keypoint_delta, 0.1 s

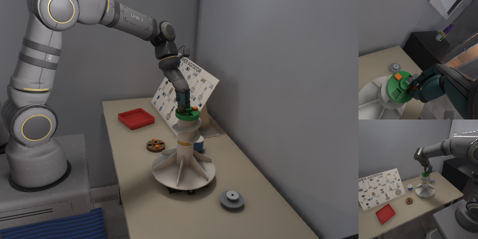R 25 373 796, 6 99 12, 42 9 -90, 8, tips 13 28 104, 18 49 105, 3 49 106. Base. Camera 657, 2 47 88, 100 -5 0

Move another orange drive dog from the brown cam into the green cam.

R499502499505502493498500508t501511497i499494498m500496498 B500500500
